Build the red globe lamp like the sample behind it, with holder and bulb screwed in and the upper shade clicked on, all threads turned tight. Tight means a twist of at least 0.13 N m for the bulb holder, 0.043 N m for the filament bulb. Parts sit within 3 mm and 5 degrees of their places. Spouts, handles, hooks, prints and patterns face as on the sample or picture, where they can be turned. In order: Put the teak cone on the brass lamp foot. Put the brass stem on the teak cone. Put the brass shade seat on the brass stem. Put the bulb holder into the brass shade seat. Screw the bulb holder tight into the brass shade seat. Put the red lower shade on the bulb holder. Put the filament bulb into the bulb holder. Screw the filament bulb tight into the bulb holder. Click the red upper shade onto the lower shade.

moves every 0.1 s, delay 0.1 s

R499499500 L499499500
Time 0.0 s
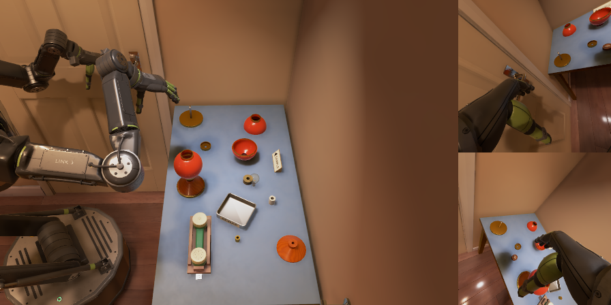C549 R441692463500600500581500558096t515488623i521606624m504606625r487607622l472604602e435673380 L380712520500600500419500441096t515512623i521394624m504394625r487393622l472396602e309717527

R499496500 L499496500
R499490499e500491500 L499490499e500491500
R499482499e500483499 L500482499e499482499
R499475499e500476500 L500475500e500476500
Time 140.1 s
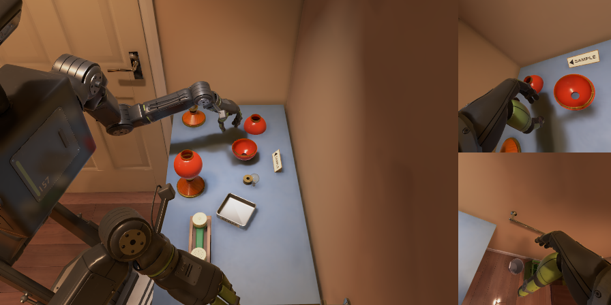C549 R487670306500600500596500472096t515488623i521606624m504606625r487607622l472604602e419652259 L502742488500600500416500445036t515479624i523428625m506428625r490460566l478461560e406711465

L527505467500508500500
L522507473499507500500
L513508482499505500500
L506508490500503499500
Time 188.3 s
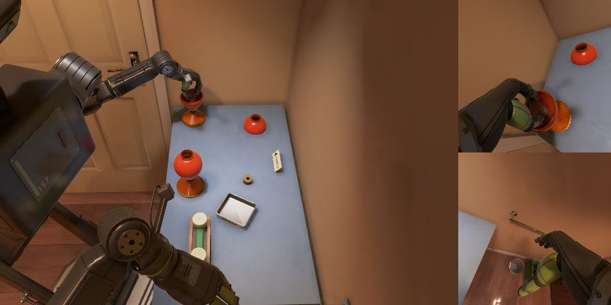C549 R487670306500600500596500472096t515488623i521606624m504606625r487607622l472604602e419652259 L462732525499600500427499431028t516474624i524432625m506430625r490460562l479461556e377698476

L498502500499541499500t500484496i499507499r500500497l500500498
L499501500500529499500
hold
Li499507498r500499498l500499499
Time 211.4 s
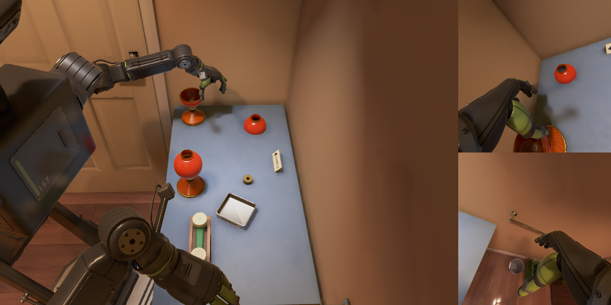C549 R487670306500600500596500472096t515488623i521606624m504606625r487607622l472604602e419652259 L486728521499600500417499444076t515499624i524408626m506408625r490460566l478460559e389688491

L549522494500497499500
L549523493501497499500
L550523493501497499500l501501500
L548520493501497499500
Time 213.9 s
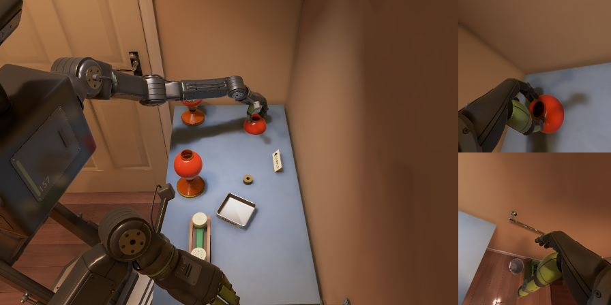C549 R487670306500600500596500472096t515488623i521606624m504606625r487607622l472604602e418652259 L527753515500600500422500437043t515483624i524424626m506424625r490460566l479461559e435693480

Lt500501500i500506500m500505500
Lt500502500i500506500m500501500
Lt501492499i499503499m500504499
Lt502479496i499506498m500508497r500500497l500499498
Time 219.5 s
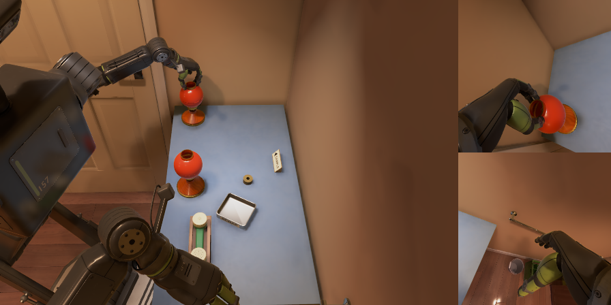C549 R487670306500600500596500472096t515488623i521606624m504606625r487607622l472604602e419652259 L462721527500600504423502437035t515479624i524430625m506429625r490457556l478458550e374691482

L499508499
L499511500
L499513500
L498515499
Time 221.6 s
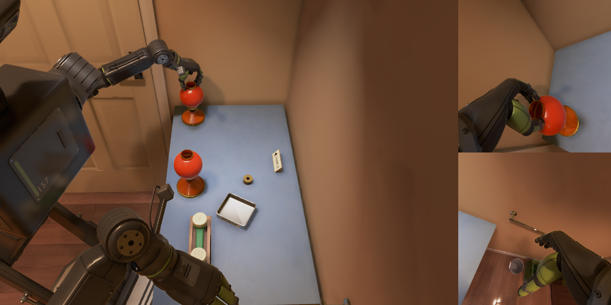C549 R487670306500600500596500472096t515488623i521606624m504606625r487607622l472604602e419652259 L463722527501600506422505437040t513484624i524430625m505429625r490457556l478458550e374692482

L497480498500505500500t502527499i500474501m501475501r500502506l500502504
L493472493499510500500t501518500i500480500m501480500r500501504l501502506
L485469485499516500500t501507500r500501507
L478468477498519501500l501500504e482490497
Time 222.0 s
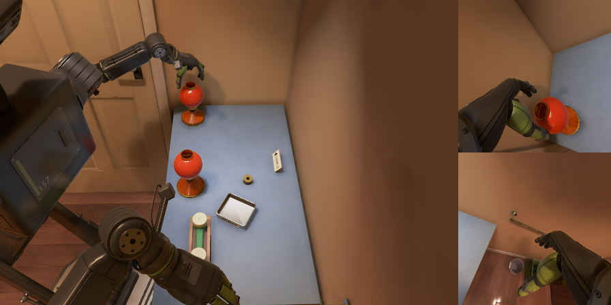C549 R487670306500600500596500472096t515488623i521606624m504606625r487607622l472604602e419652259 L461715526501600506418504443089t515508624i524403626m506404626r490459560l478460555e372688484

L476469471497520501500r500501504e486497493
L479472469496520501500t500499500r500500502l500500502e493503493
L486480469497518502500e500508493
L492488471498515502500r500500501e501506495
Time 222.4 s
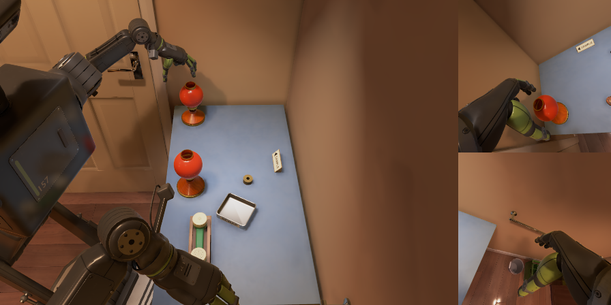C549 R487670306500600500596500472096t515488623i521606624m504606625r487607622l472604602e419652259 L452702515502600502405502469090t515506624i524401625m506401625r490460565l479461559e366686481

R500500499 L496494477498510501500
L497498484498506501500
L499499492499503501500
hold
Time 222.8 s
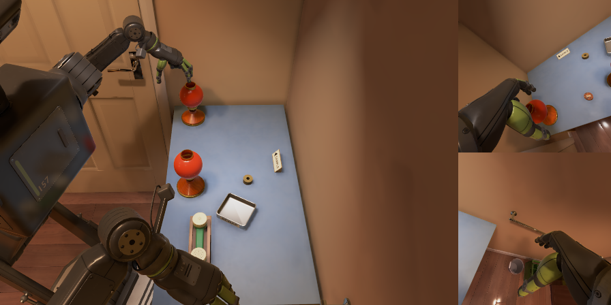C549 R487670306500600500596500472096t515488623i521606624m504606625r487607622l472604602e418652259 L450699505500600500401500486090t515506624i524401625m506401625r490460566l478461559e366688480

hold
hold
hold
hold
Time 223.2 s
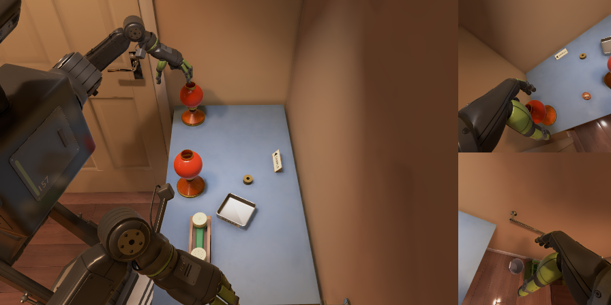C549 R487670306500600500596500472096t515488623i521606624m504606625r487607622l472604602e418652259 L450699505499600500401499487090t515506624i524401625m506401625r490460566l478461559e366688480

hold
hold
hold
hold
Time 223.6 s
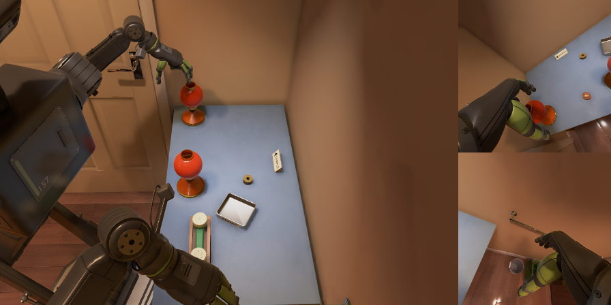C549 R487670306500600500596500472096t515488623i521606624m504606625r487607622l472604602e418652259 L450699504499600500401499486090t515506624i524401625m506401625r490460566l478461559e366688480

hold
hold
hold
hold
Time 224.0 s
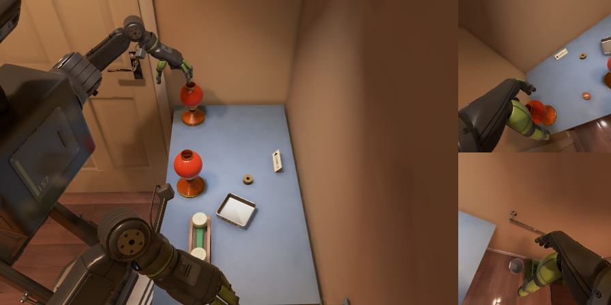C549 R487670306500600500596500472096t515488623i521606624m504606625r487607622l472604602e418652259 L450699505499600500401499486090t515506624i524401625m506401625r490460566l478461559e366688480

done
